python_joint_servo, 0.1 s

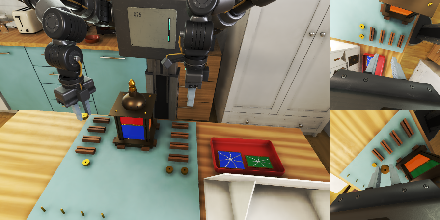R joints 118 13 -124 93 -62 25 -79, 558 -143 179, 0 0 -100, -92 39 0, 24. L joints 126 29 -116 117 -69 24 91, 469 211 233, 0 0 -100, -100 -9 0, 36. Torso joints 780. Base. Camera 1005 224 610, -77 -14 -63, -19 98 1
right.servo_j([2.054, 0.229, -2.161, 1.625, -1.076, 0.442, -1.372])
right.gripper.move(0.024)
left.servo_j([2.195, 0.506, -2.029, 2.041, -1.203, 0.420, 1.580])
left.gripper.move(0.036)
torso.move(0.780)
base.move(0.000, 0.000, 0.000)

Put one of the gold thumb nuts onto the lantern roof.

right.servo_j([2.080, 0.227, -2.157, 1.683, -1.060, 0.440, -1.482])
right.gripper.move(0.000)
left.servo_j([2.194, 0.505, -2.030, 2.040, -1.204, 0.421, 1.579])
